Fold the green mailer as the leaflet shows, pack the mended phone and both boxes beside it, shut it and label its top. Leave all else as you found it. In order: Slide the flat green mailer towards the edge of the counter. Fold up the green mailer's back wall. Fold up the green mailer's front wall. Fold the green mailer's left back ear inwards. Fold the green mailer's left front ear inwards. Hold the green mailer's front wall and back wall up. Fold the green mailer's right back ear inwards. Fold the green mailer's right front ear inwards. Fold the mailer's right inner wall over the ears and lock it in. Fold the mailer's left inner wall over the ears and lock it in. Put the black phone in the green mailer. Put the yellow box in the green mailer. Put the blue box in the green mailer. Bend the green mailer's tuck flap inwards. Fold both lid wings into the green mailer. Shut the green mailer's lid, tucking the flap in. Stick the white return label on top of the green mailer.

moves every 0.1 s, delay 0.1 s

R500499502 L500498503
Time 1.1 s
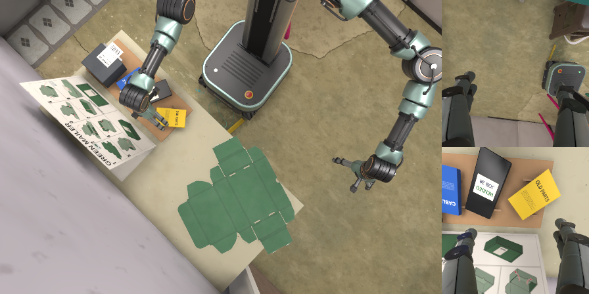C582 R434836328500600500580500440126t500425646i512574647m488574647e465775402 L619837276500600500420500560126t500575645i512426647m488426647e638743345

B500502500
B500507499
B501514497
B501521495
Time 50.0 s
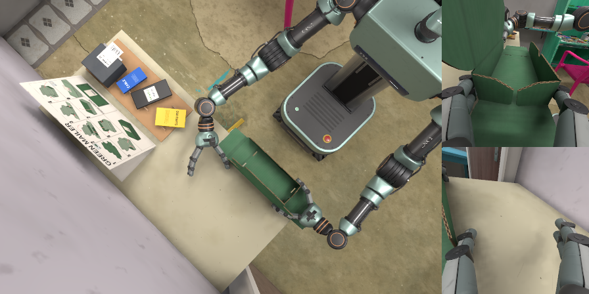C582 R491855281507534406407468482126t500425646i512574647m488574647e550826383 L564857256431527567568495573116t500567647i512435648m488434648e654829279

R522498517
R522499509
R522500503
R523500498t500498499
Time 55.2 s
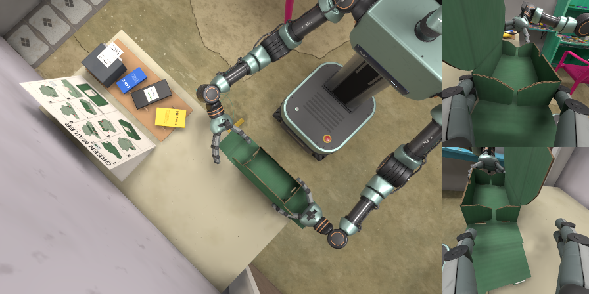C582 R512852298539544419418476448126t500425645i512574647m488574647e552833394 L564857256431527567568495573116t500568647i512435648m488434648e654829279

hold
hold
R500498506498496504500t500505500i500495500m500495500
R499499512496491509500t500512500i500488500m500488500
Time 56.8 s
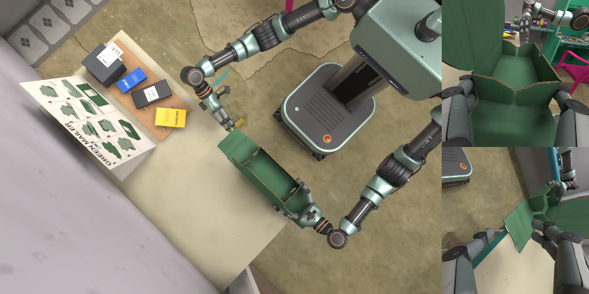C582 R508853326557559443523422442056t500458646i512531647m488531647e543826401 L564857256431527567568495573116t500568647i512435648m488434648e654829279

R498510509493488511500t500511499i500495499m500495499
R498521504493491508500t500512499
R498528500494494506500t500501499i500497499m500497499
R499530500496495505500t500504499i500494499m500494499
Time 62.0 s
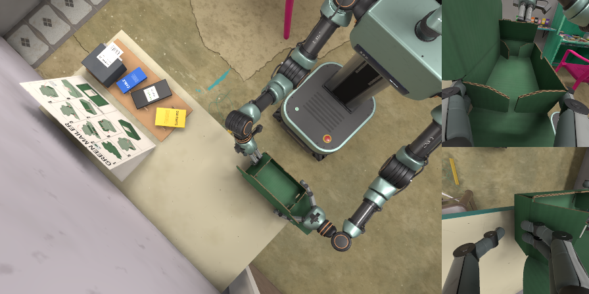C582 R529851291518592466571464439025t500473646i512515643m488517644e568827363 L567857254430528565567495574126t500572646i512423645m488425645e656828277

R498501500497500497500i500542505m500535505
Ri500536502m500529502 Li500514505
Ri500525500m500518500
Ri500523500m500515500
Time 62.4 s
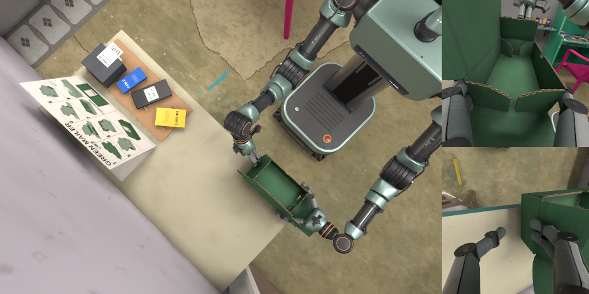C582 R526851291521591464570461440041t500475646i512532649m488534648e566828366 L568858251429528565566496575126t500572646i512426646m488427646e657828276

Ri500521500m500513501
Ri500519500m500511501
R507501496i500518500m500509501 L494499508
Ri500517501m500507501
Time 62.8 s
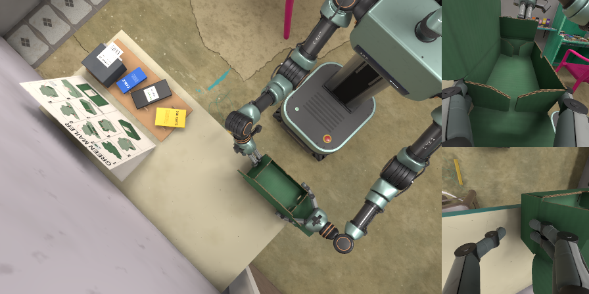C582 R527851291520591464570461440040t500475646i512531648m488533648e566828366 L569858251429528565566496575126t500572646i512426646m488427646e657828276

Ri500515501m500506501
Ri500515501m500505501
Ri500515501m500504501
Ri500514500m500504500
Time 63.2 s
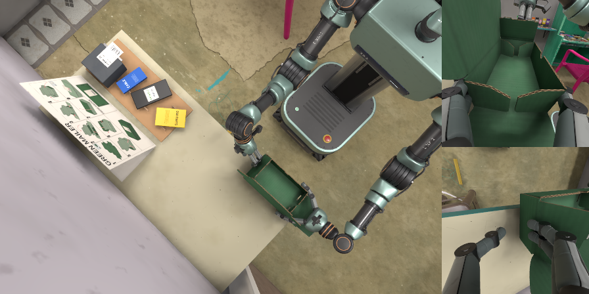C582 R527851291520591464570461440036t500475646i512528648m488529648e566828366 L568858251429528565567496574126t500572646i512426646m488427646e657828276

R505500497499499499500m500504500 L497499505
R504499497496498496500i500515501m500504500 L502498499501501500500
R503499497494498493500i500515502m500504501 L505497496501502500500
R502499497492498490500 L503498498
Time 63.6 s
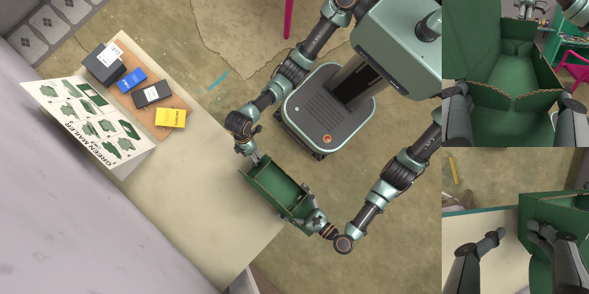C582 R528851290524589461570456443036t500475646i512528647m488529647e566828366 L569858250430527566567495574124t500569647i512428647m488429647e657828276

R501498497490498489500i500510501m500499500 L501498501
R500498498490498489500i500508501m500495499
R499498501490498488500i500507501m500494499 L498498506
R496497505490498488500i500505501m500495499 L495499509
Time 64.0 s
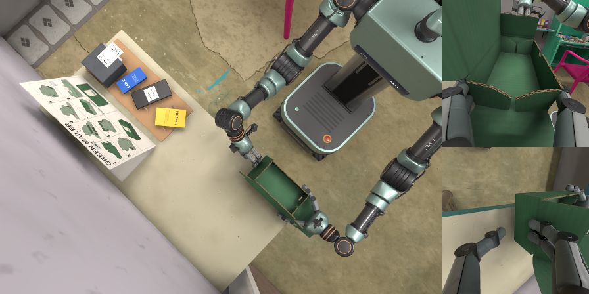C582 R528850289538579452564440452036t500475646i512530648m488528647e561828370 L570857249430527566567495574123t500569647i512428647m488429647e656826275

R493497510489499488500i500504501 L491499514
R490497513489500488500i500503500 L487499517500502500500
R489498516490500488500i500502500m500499500 L486499519
R490497514492500490500i500499500 L487499517
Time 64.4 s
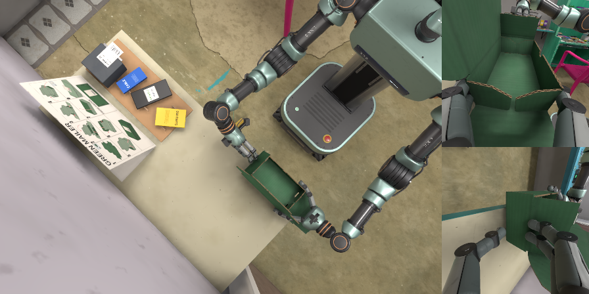C582 R525849292551563442552423463035t500475646i512531648m488524647e555828377 L566857254431527567569495573123t500569647i512429647m488429647e655828277

R493498511494500493500i500495499 L492499512
Ri500494499 L497499506500501500500
R500499502499500499500i500495499
hold
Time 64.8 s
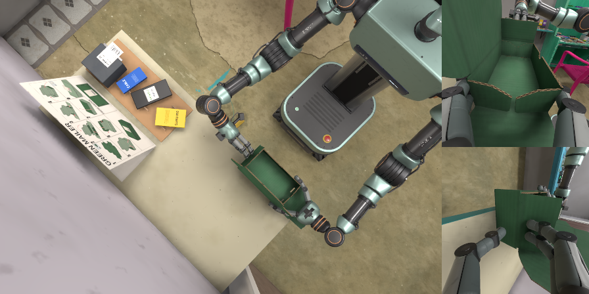C582 R523848296556554438546417469032t500475646i512526647m488524647e551828382 L562857258432527568569495572123t500569647i512429647m488429647e653829279

hold
L501498501
hold
R501499501
hold
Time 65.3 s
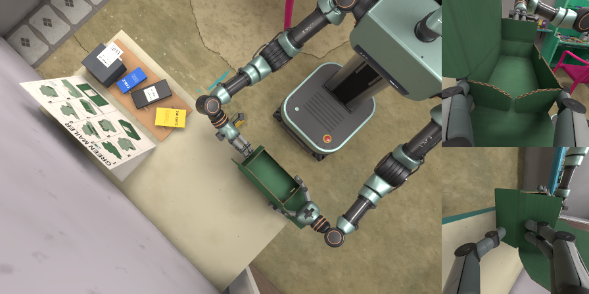C582 R523848296557554438545417469031t500475646i512524647m488524647e551827382 L562857258432527568569495572123t500569647i512429647m488429647e652828279

hold
R505496500500501500500
R509492498500502501500
R510493495501502502500
R509498494502502503500
R509501493503501503500
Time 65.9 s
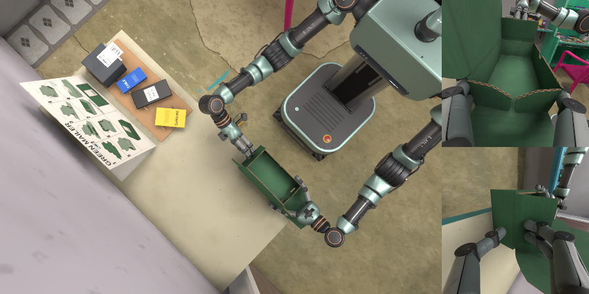C582 R525847295555555437546417467030t500475646i512522646m488523646e553829382 L563857258432527568569495572123t500569647i512429647m488429647e653828279

R508501493503500503500
R506500495i500505502
Ri500507503m500502501
Ri500508503m500502500
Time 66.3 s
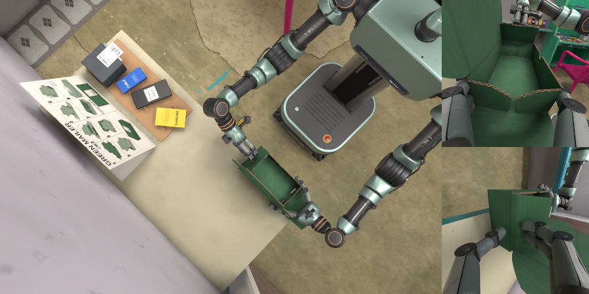C582 R527847293552560439549420464028t500475646i512519645m488522646e555830380 L563857258432527568569495572123t500569647i512429647m488429647e653828279

Ri500509504
R503500499501501501500i500510504m500501500
R506501498504501504500i500511504
R508503496508501509500i500511503m500499500
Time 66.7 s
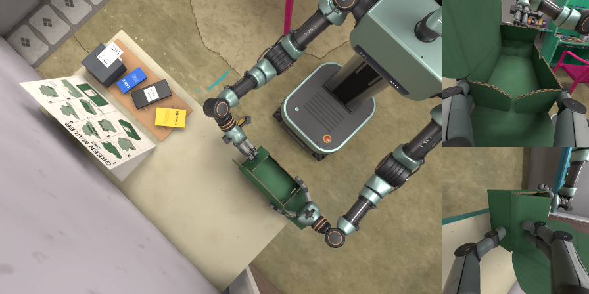C582 R527847293551560439549421463029t500475646i512520646m488524647e555830380 L563858258432527568569495572123t500569647i512429647m488429647e653828279

R510504494511501512500i500511503
R510505494512502513500i500510502
R508505496511503513500
R505505498509502511500i500503501
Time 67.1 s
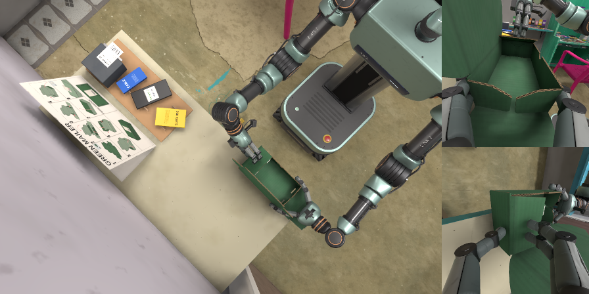C582 R529848291540574447559434453033t500475646i512528648m488523647e560830375 L563857258432527568569495572123t500569647i512429647m488429647e653828279

R503506498508502509500i500499500
R502506498507501508500i500497500
Ri500495499
Ri500494499
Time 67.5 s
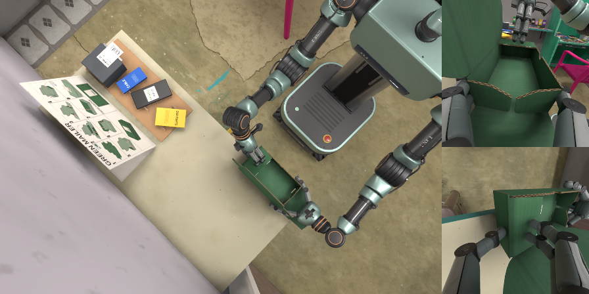C582 R530850290528585455565449444034t500476645i512531648m488523646e565830369 L563857258432527568569495572123t500569647i512429647m488429647e653828279

R501503500i500493499
Ri500492499
Ri500491498
Ri500490498 L499499502
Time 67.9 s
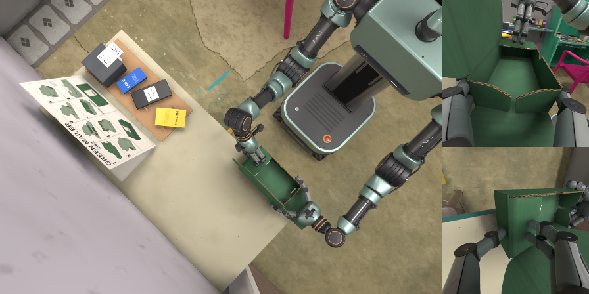C582 R530850290527585456566450444034t500475645i512530648m488523646e566830369 L563857258432527568569495572123t500569647i512429647m488429647e653828279

Ri500489497 L501499500500500499500
Ri500489497 L504499497
Ri500488497 L507499494
Ri500488497 L508499493
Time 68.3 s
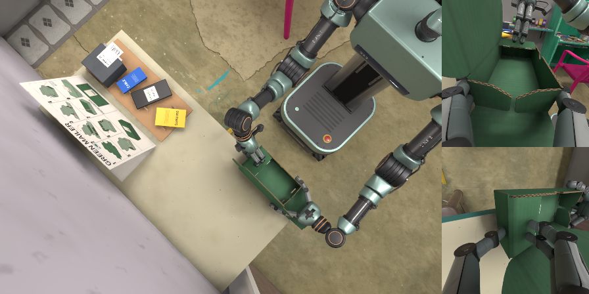C582 R530850290527585455566450444033t500475645i512528647m488523646e566830369 L563857257432527568569495572123t500569647i512429647m488430647e653828279

Ri500487497 L507498494500500500500
Ri500486497
R499503503501500501500
Ri500485497
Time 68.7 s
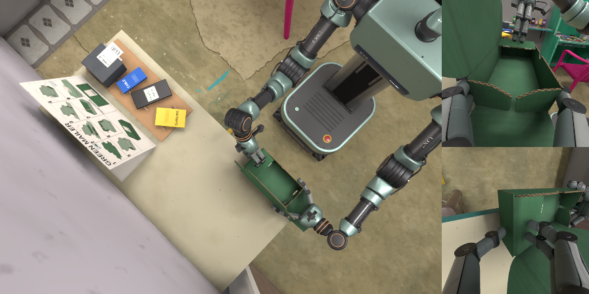C582 R531850289527585455566449444033t500475646i512528647m488523646e566830369 L565857256432527568569495572123t500569647i512429647m488430647e654828278

Ri500484496 Lt500492502i500507502m500508502
Ri500483496 L504499497t500497501i500502501m500503501
L505499496t500501500i500499500m500499500
Ri500483495 L506498494t500501500i500498500m500498500
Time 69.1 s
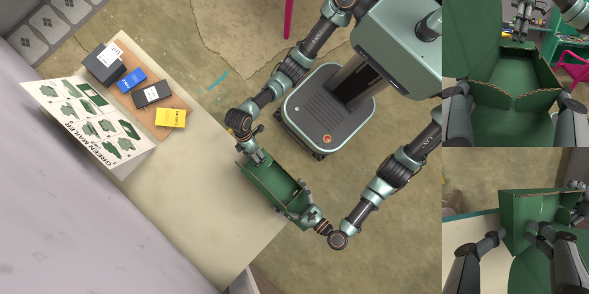C582 R531850290527585455566449444032t500475646i512525647m488523646e566830369 L565858255432527568569495572124t500570647i512429647m488430647e654828278

Ri500486496 L506498495
hold
Ri500494498 L501499501t500501500
Ri500496499 Lt500502500m500499500
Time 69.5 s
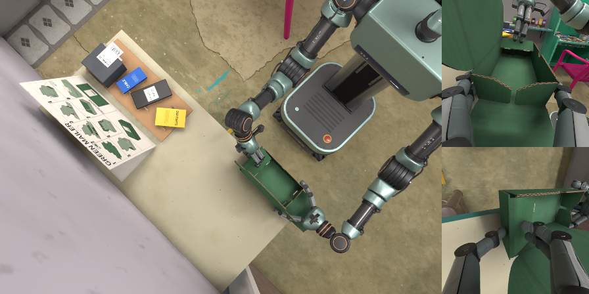C582 R531851290527585456566450444027t500475646i512517645m488523646e566830369 L567857253432527568569495572126t500571647i512427647m488428647e654827276

Ri500497499 Lt500503499i500499500
Ri500498500 Lm500499500
Ri500499500 Lt500502499
Ri500499500 L500499502
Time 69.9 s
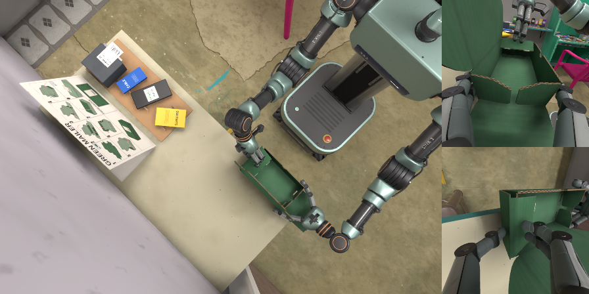C582 R531851290527585456566450444028t500475646i512518645m488523646e566830369 L567857253432527568569495572126t500574646i512425647m488426647e654827276

Ri500501500 L499499502
Ri500501501 Li500501500
Ri500502501 L500499502
Ri500502501
